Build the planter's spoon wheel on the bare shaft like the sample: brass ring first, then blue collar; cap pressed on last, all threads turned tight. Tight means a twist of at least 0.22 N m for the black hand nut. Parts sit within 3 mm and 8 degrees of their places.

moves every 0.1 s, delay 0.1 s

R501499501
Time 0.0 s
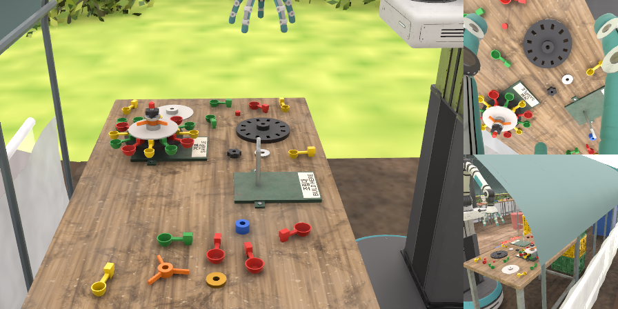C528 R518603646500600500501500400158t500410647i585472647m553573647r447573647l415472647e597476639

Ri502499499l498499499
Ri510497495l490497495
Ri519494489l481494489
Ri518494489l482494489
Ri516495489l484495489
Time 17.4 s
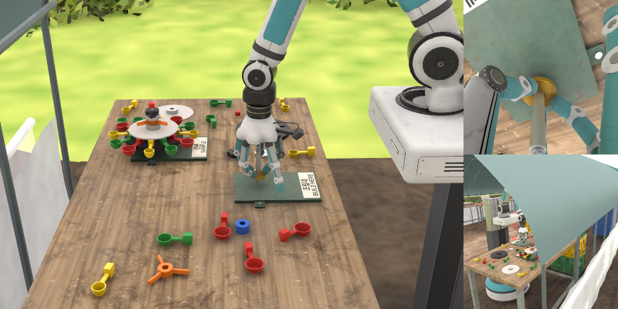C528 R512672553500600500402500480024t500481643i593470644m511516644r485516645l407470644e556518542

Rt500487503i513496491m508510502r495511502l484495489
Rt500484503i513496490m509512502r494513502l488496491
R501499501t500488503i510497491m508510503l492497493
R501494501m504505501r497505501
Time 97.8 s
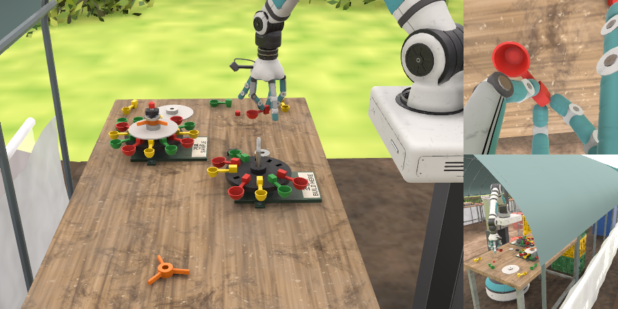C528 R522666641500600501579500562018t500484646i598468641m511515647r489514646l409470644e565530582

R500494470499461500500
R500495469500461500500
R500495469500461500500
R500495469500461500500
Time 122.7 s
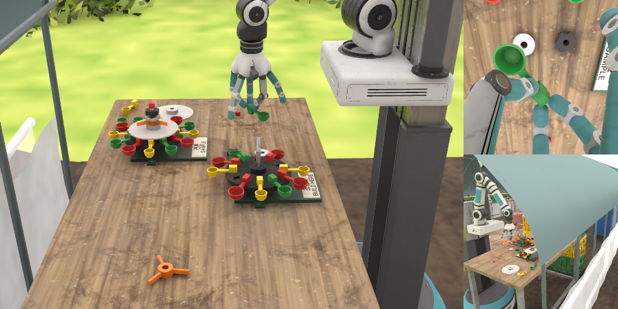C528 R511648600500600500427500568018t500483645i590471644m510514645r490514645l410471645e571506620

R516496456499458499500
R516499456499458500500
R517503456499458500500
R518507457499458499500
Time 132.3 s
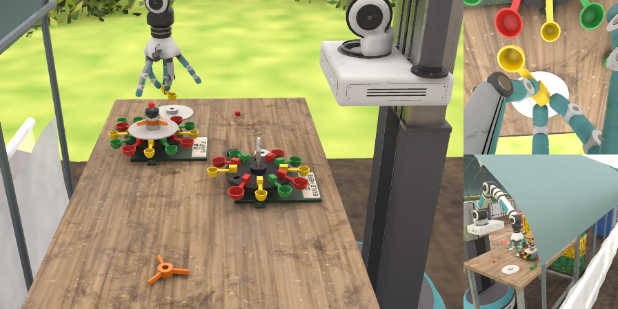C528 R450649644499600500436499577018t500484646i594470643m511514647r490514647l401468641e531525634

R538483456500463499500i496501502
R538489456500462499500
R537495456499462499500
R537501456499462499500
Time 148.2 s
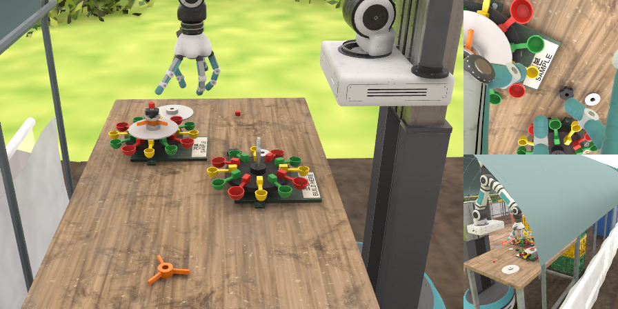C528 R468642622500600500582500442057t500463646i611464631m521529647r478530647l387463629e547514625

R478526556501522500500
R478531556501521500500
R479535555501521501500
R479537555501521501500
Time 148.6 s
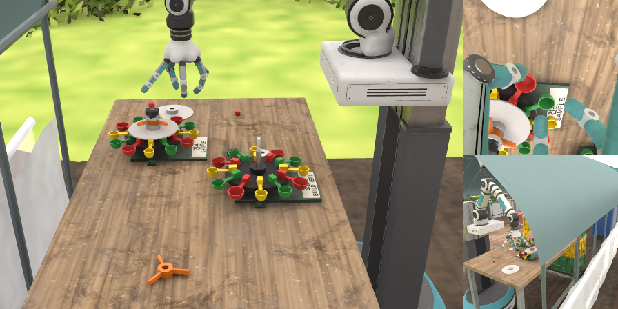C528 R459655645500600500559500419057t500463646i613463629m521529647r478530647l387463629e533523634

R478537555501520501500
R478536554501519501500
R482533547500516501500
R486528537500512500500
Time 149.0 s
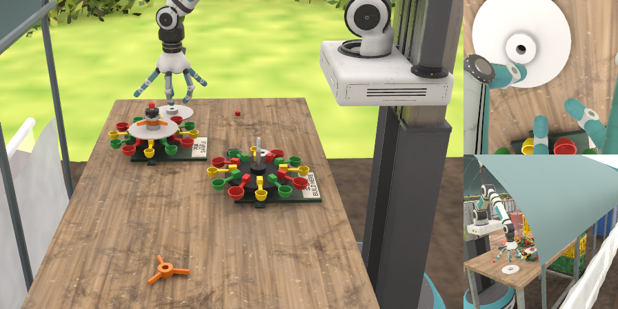C528 R450670668500600500535500406057t500463646i613463629m521529647r478530647l387463629e521537646

R491520522501507500500
R496513509501503501500
R500506502
R501501500
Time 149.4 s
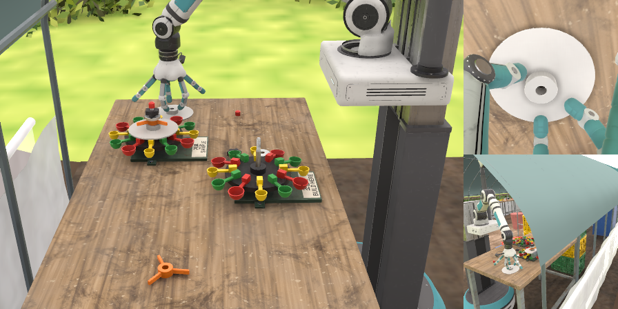C528 R448677674500600500528500404057t500463646i613463629m521529647r478530647l387463629e518544650

hold
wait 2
R501505499t500501500m499498500r501498500
R501510499t500505500m497496500r503496500
R501510500t500508500m495493500r505493500
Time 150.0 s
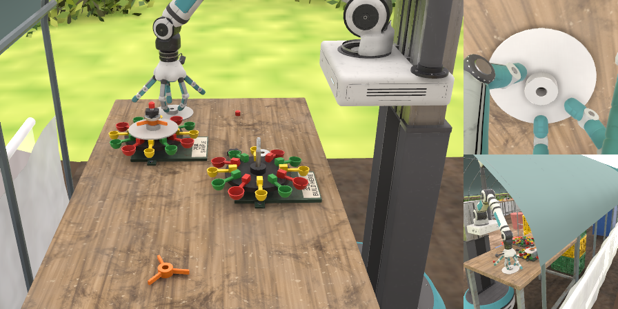C528 R448678674500600500528500404056t500463646i613463629m521529647r479529647l387463629e517545650

R501507500t500510500m494491500r506491500
Rt500510500m497496500r503496500
Rt500504500m497495500r503495500
Rt500500499m499499500r501499500
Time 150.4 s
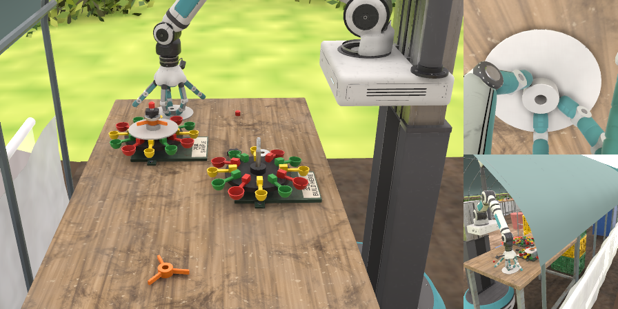C528 R448681674500600500528500404037t500474647i613463629m516522647r484522647l387463629e516546650

R501499500t500506497i498501502m495494497r504494497l502501501
R502493499t500514493i495502504m492490494r507490494l505502504
R503484495t500518491i493502506m491487492r509488492l506502505
R509474484i494502505l506502505
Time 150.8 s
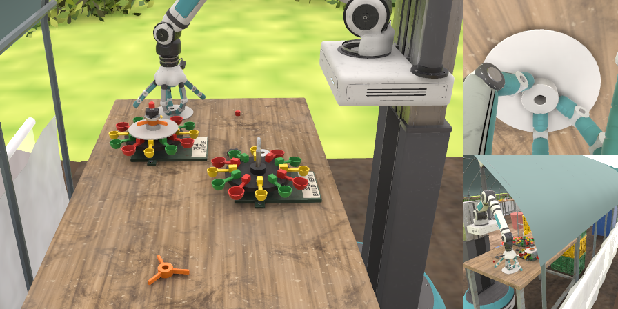C528 R448679673500600500528500404033t500476646i610464632m514520646r485519646l391464632e518544650

R516469472i494502505m491486493r510488493l506502505
R523465460500499500500i494502505l506502505
R527465452500498500500i494502504l506502504
R529467448500497499500t500517491i494502504m491487492l506502504
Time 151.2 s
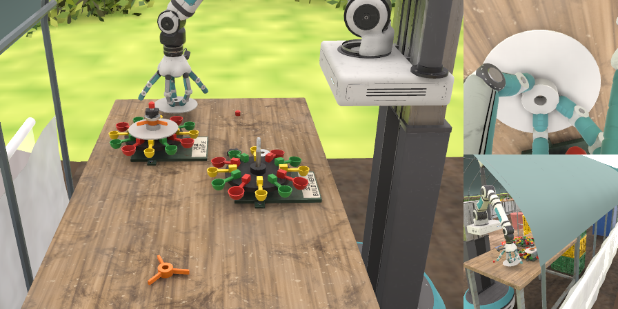C528 R455666660499600500529501404032t500476645i603467638m514520646r486519646l397467638e527529640

R529471448500497499500t500516492r509488493l506502504
R529475449499497499500i494502503l507502504
R529478449499496500500
R529480448499495500500i495502503m492488493r509489493l505502502
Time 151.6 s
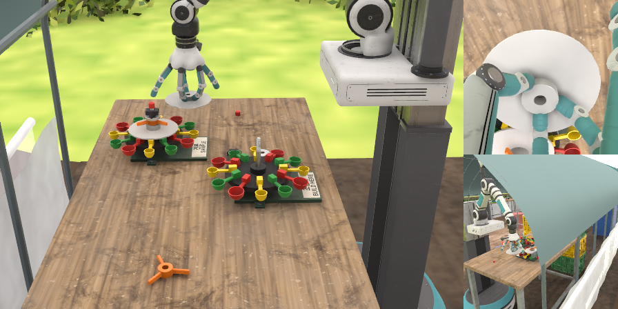C528 R467655638500600501533501406032t500476646i596469642m514520646r486519646l405469642e540518630

R529482448500494499500t500515492i495502503l504502502
R529484449500494499500
R529485449499493500500
R529486449499492500500
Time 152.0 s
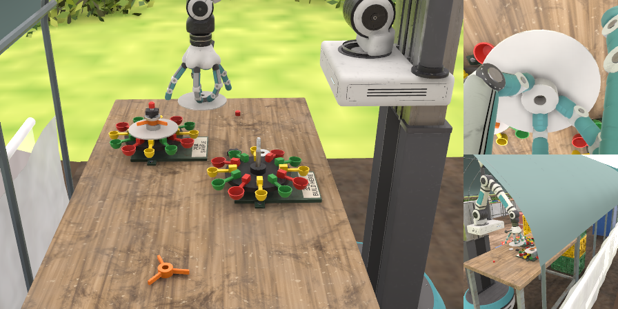C528 R479648616500600501541501409032t500476646i590471645m514520646r486519646l410471645e552512621

R529487449499492499500
R529489449499491499500
R529491449499491499500
R529492449499491500500
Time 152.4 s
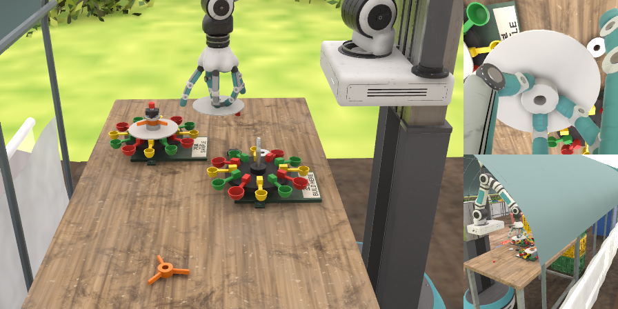C528 R490643593500600501552501415032t500476646i590471645m514520646r486519646l410471645e561509616

R529493449499490500500
R529495448499490500500
R529498449499491499500
R527502451500491499500
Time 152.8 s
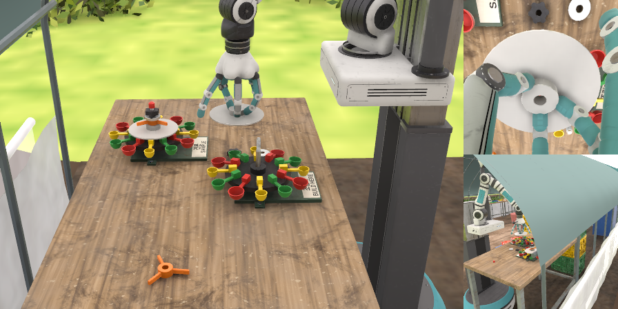C528 R503641571499600501563501423032t500476646i590471645m514520646r486519646l410471645e565508610

R525505455500492499500
R519506466499494500500
R512504479499496500500
R505502491
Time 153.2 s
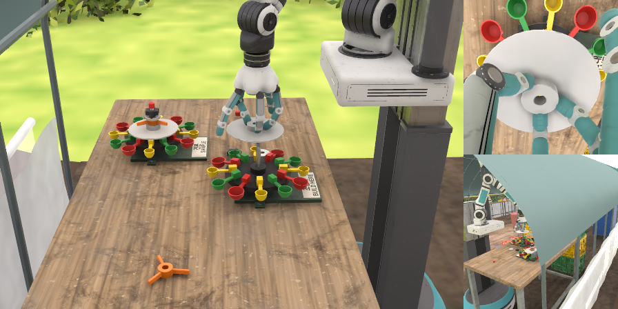C528 R512643554499600501571501429032t500476646i590471645m514520646r486519646l410471645e565509604

hold
hold
R500499501499500500500
hold
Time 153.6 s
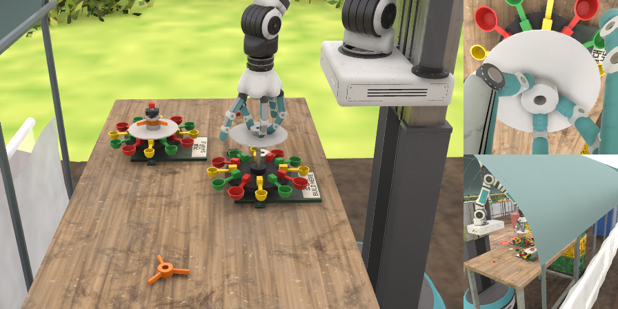C528 R512643553500600501572501430032t500476646i590471645m514520646r486519646l410471645e565510604

R501499501
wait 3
Rm493487493r508489494l501500500
hold
hold
R501501503
R501503503
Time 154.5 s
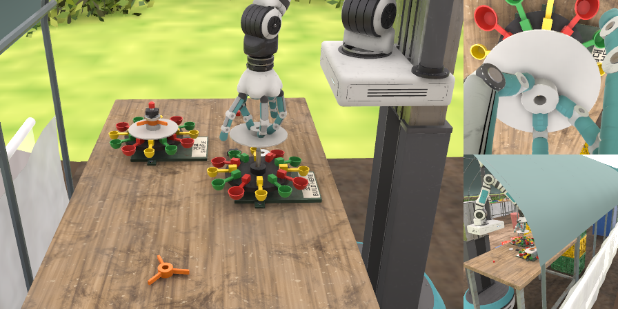C528 R512643553500600500572500430032t500476646i590471645m514519646r486519646l411471645e565510604

R501506502
R501508501
R501511501
R501514501
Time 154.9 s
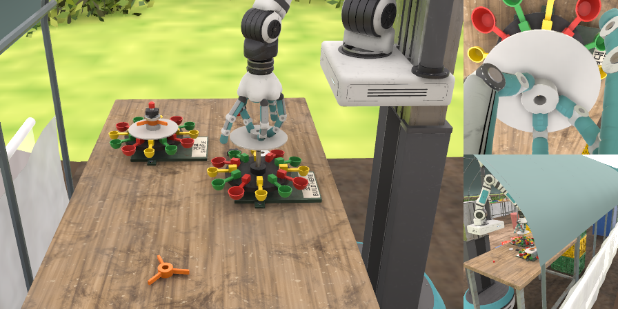C528 R512647553500600500572500430032t500476646i590471645m514519646r486519646l411471645e563511602

R501516501
R501517501t499515493
R500520501
R500522502
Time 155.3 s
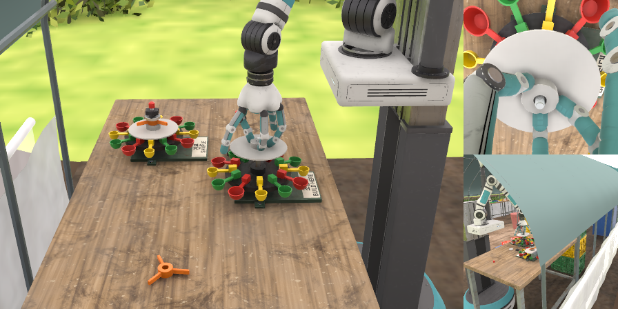C528 R512654553500600500572500430032t500475646i590471645m514519646r486519646l411471645e559514598

R501520502
R501516502
R501511501
R501507501t499514493m493488493r507490494
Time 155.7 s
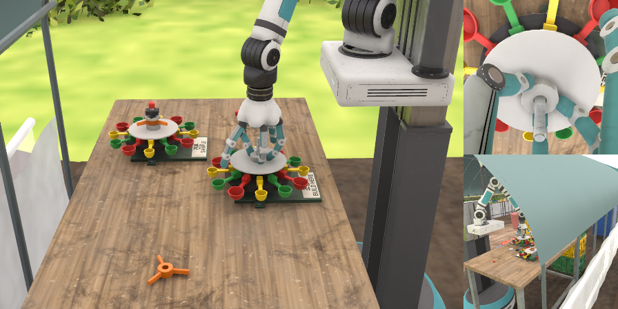C528 R512663553500600500572500430032t500476646i590471645m514519646r486519646l411471645e555517594

R501503501
Rt499513493
hold
Rt499513493
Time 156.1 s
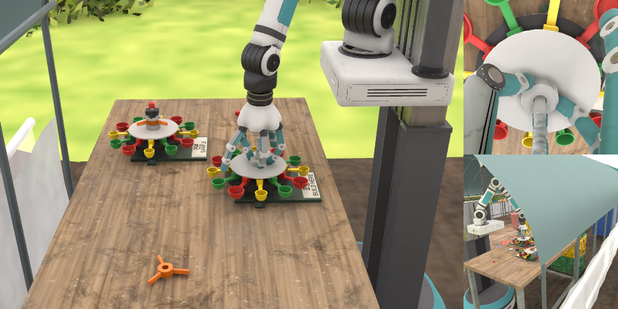C528 R512664553500600500572500430032t500475646i590471645m514519646r485519646l411471645e554517593

R500499502t499510495m495491495r505492496
R500500502t500504499m498497499r502497499
Rt500499500m501500500r500501500
R501500501
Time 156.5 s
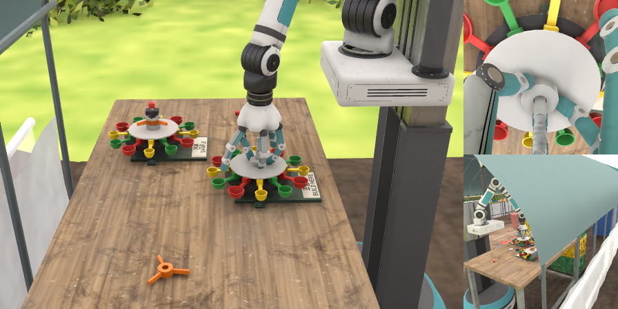C528 R512664553500600500572500430033t500475646i590471645m514520646r485519646l411471645e554517593

Rt500499500m501500500r500500499
Rt500499500m501501500r500501500
R501499501t500497500i501499499m502503500r498503500l498499499
R501495501t500494500i509497495m505506500r496506500l491497495
R501490501t500494500i513496492m505506500l487496493
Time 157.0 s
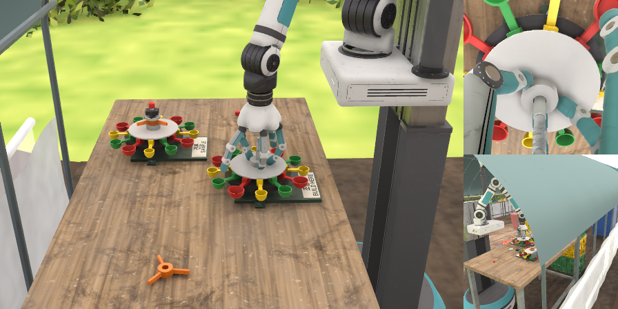C528 R512664553500600500572500430041t500471646i592470644m517523646r483522646l409470644e554517594

R500483501t500497500i514495491m503504500l483494489
R500478501i512496491m501501500l486495490
R501475501i511496491r500501501l490497493
R500474500l494498495
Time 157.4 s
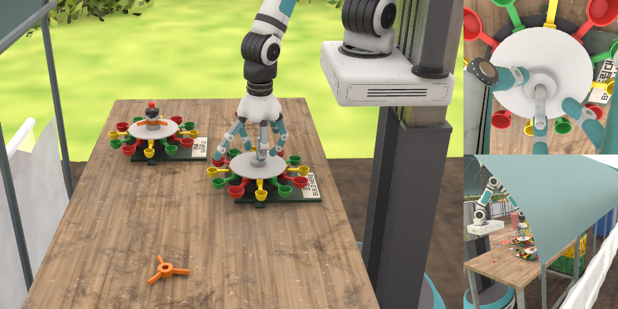C528 R512656553500600500572500430049t500467646i607465634m520526646r480526646l391464632e559513598

R495474496
R489475490i502499498l498499498
R479478481
R472481475500501500500i501500499l499500499
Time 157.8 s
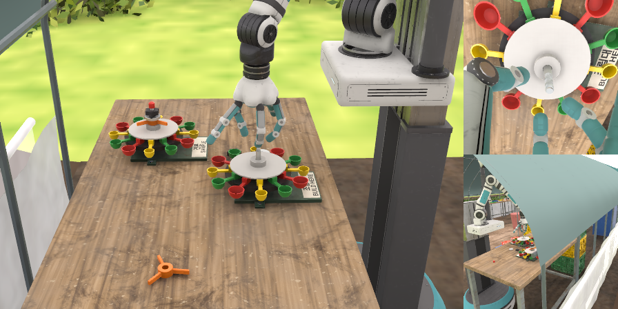C528 R507645549500600500572500430049t500467646i612463630m519526646r481527647l388463630e561512600

R475486478
R484490485
R493495493
hold
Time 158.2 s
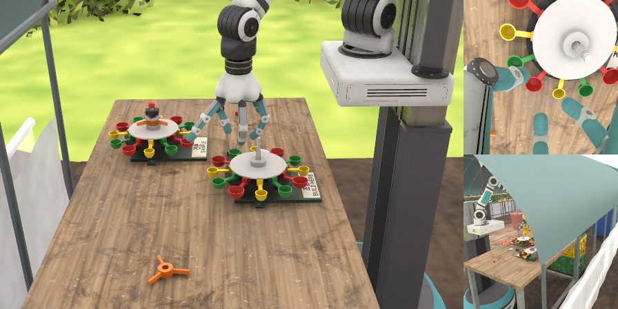C528 R499641542500600500571500430049t500467646i612463629m519526646r481527647l387464629e557515597

hold
hold
B499504500
B497512500
B495524500
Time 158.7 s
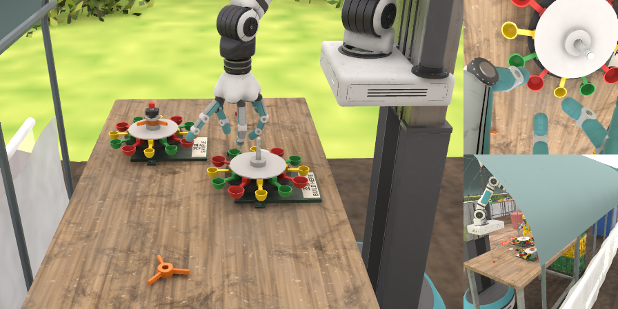C528 R499641541500600500571500430049t500467646i612463629m519526646r481527647l387463629e558515595

B492534500
B490542500
B490544500
B490543500
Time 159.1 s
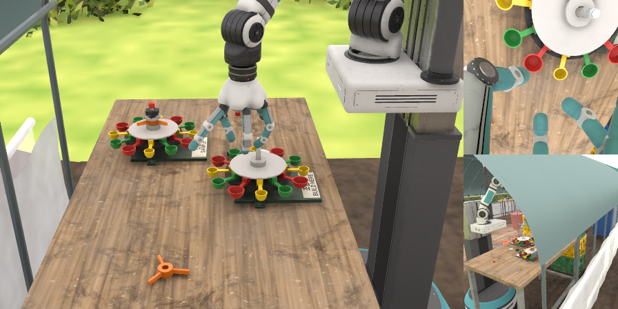C528 R503641526500600500571500430049t500467646i612463629m519526646r481527647l387463629e561515578

B492536500
B494527500
B497515500
hold
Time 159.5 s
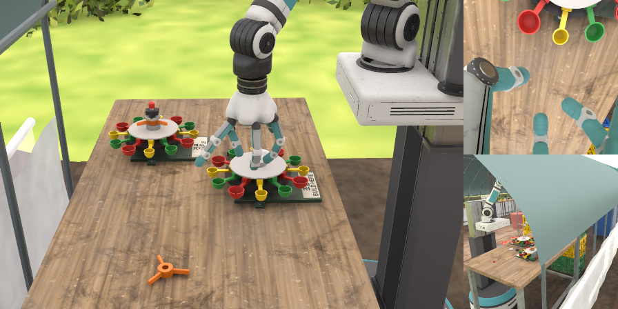C528 R507641511500600500571501430049t500467646i612463629m519526646r481527647l387464629e564514566

hold
hold
hold
hold
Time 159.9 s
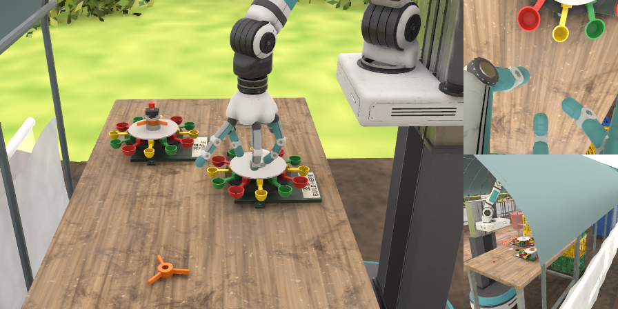C528 R506641512500600500571500429049t500467646i612463629m519526646r481527647l387464629e564515566

hold
hold
hold
R496504496500505500500
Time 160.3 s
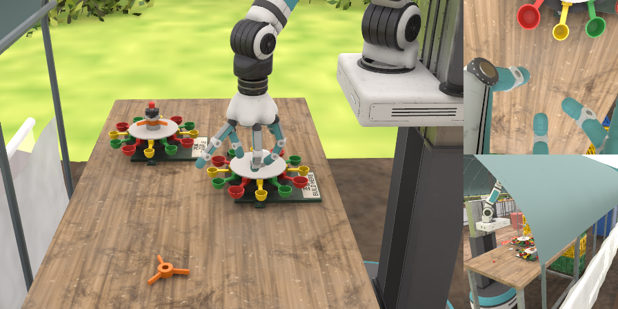C528 R506641511500600500571500430049t500467646i612463629m519526646r481527647l387464629e564515566

R489510489500512500500
R478518479500522500500
R468523471500530500500
R462527466500536500500
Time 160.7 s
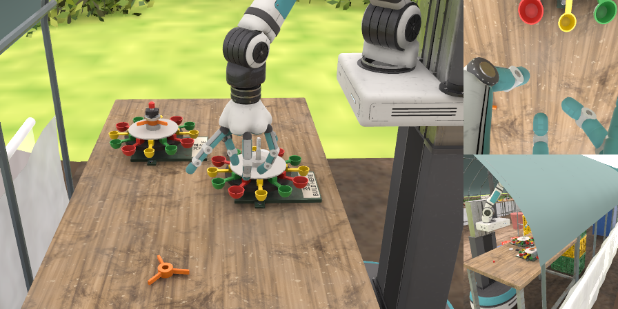C528 R500647505500600501553501415049t500467646i612463629m519526646r481527647l387464629e555523558

R460529464499539501500
R460531463499540501500
R460532463499539501500
R462530464500537501500
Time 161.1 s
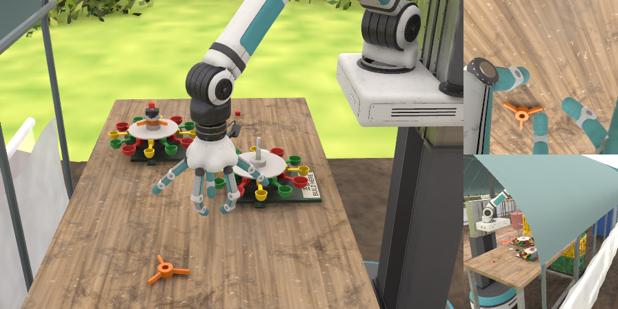C528 R482660489501600501499501400049t500467646i612463629m519526646r481527647l387464629e542543545

R464527466500535501500
R468525470499532501500
R472523474499527501500
R481517483499519501500
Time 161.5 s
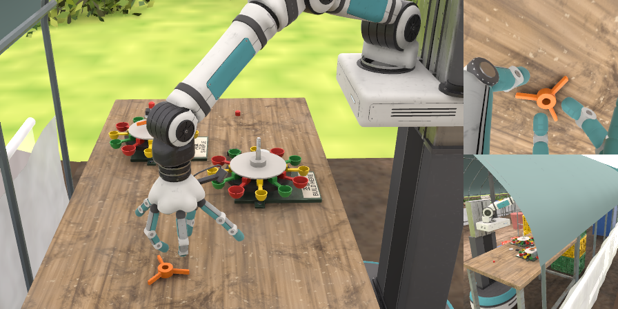C528 R467672475501600501451502413049t500467646i612463629m519526646r481527647l387464629e533568537

R491512492499510501500
R498505498
hold
hold
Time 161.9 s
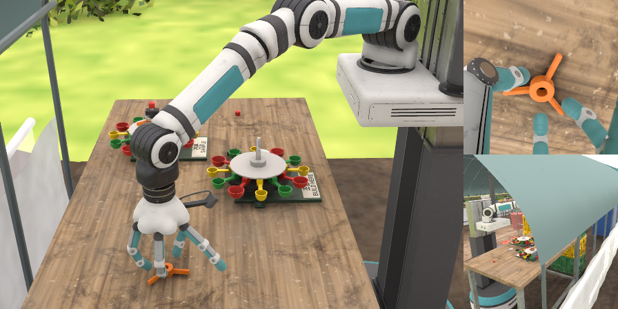C528 R463677471500600501440501420049t500467646i612463629m519526646r481527647l387464629e532575536

hold
R500504500t500501501m499499501r502497500
R500508500t500505501m497496501r504495500
R501509501t500508500m495494500r506492499
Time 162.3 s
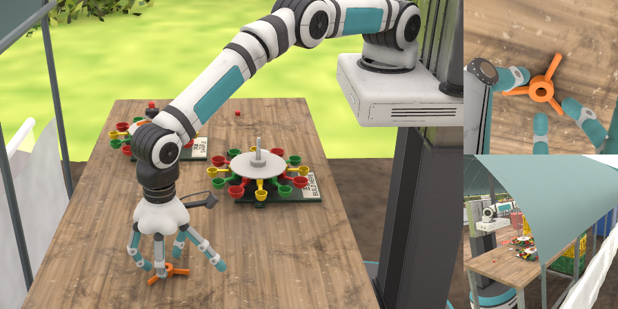C528 R463679471500600501440501420048t500468647i612463629m519526647r481525647l387464629e531577536

R501504501t500510500m494492500r507491500
R501501501t500506500m493491500r503495500
R501500501t500505500m497496500r503496500
Rt500502499m499499499
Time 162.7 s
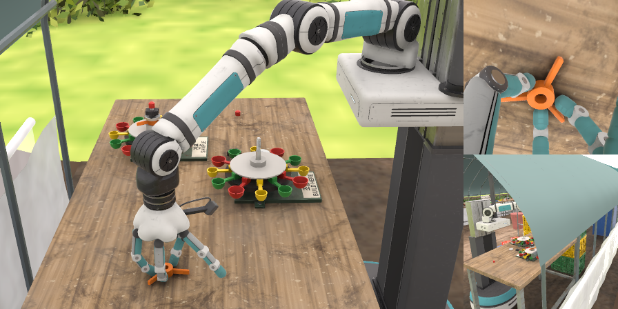C528 R463681471500600501440501420028t500477647i612463629m513518647r487518647l387464629e531578536

R502498501t500506497i498501502m498497497r504495497l502500502
R503495503t500510494i496501504m495492495r506492495l505502505
R504491506t500513493i494502505m493490494r507490493l506502505
R509485516500501500500t500508496i494502505m496494497r504493496l506502505
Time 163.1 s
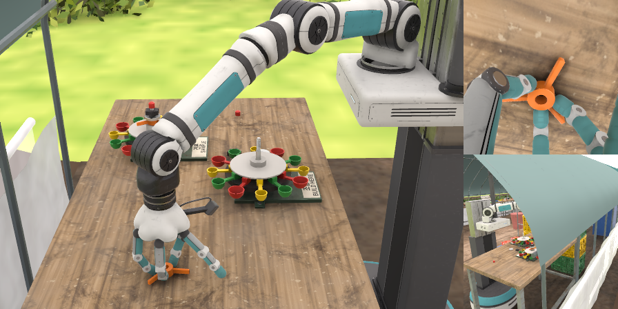C528 R463680472500600501440501420025t500480646i610464631m512517646r489516646l390464632e531575536

R516481527500503500500i494502505l506502505
R522478536500504500500t500508496i494502505m496493497l506502505
R525478542500504500500i494502504m496494497r504494497l506502504
R527476545500504500500t500509496i494502504m496493497l506502504
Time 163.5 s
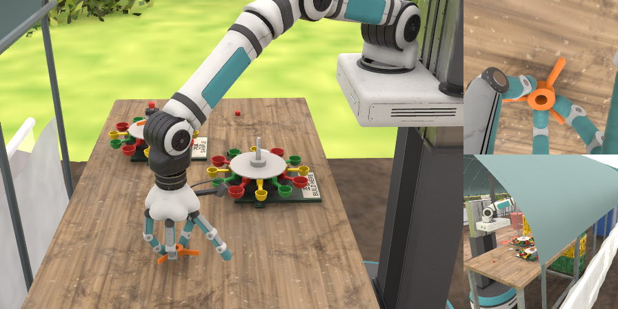C528 R470673483500600500437500422024t500479646i603467637m512517646r489516646l397467638e536553543

R529473548500505499500t500510495i494502504m495492496r505492496l505502503
R530472550501505499500t500512494i493502504m494491495r506491495l506502504
R530472551501505500500i493502504l506502503
R530472550501506500500
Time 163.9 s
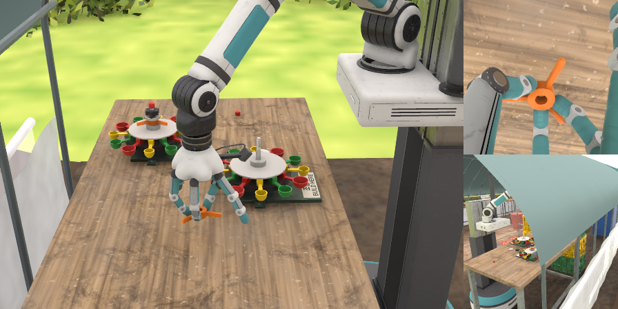C528 R482662503500600500432500427024t500480646i595469642m512517646r489516646l404469642e545532555

R530472550501507499500i496502502l503501501
R529473550501507499500i497501501m495491495l504501502
R529475550500507499500
R530478550500507499500
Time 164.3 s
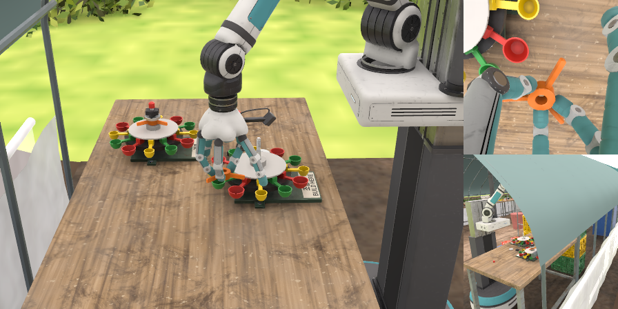C528 R494651524499600500425499434024t500480646i590471645m512517646r489516646l409471644e557517569

R530481550501508499500
R528485548501509499500
R527490546501509499500
R522496537501507500500
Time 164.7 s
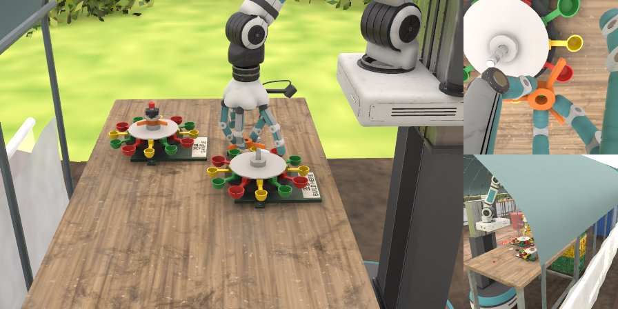C528 R507644544500600500417500444024t500480646i590471645m512517646r489516646l411471645e571508582

R514500525501505500500
R507501512t500511495i499500501
Rt500508497m497494497r504494497
hold
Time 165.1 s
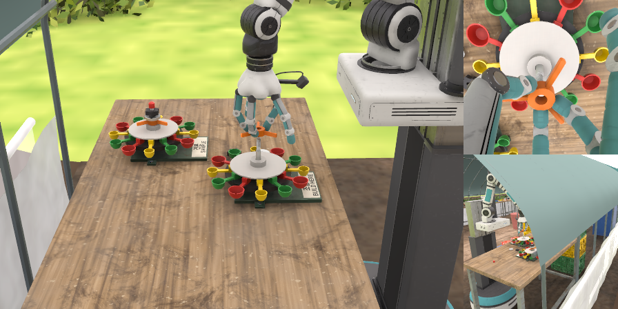C528 R512644553500600500414500449024t500480646i590471645m512517646r489516646l411471645e574507585

Rt500508496
hold
hold
R501501502500499500500
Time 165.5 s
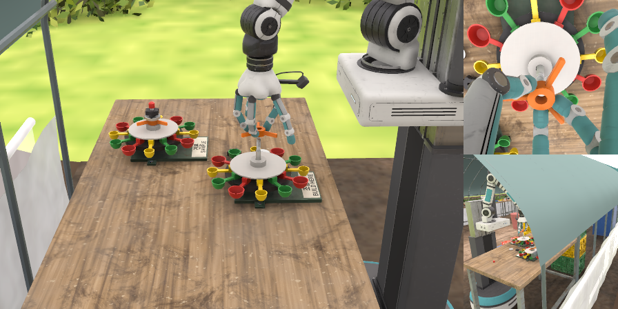C528 R512644553500600501414500449024t500479646i589471645m512517646r489516646l411471645e574507585

R501503503500498500500
R501507503500498500500
R500510502
R500513501
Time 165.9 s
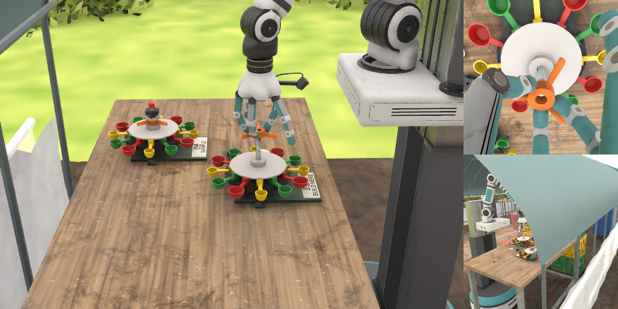C528 R512646553500600501415501447024t500479646i589471645m512517646r489516646l411471645e572508584

R501515501
R501517501
R501518501
R501517501m498494497
